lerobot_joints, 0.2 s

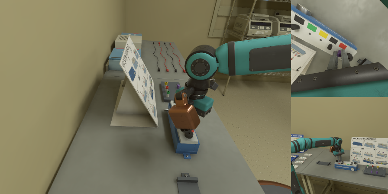R joints 37 -7 115 0 72 -69, 467 -303 86, 0 0 -100, -53 85 0, 12. Base. Camera 745 104 468, -24 -82 -52, -97 25 6
{"j1.pos": 36.7, "j2.pos": -7.3, "j3.pos": 115.1, "j4.pos": 0.1, "j5.pos": 72.1, "j6.pos": -68.5, "grip.pos": 11, "forward.pos": 0.0, "left.pos": 0.0, "turn_left.pos": 0.0}

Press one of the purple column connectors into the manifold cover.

{"j1.pos": 36.7, "j2.pos": -7.3, "j3.pos": 115.4, "j4.pos": 0.0, "j5.pos": 71.7, "j6.pos": -68.6, "grip.pos": 0, "forward.pos": 0.0, "left.pos": -0.2, "turn_left.pos": 0.0}
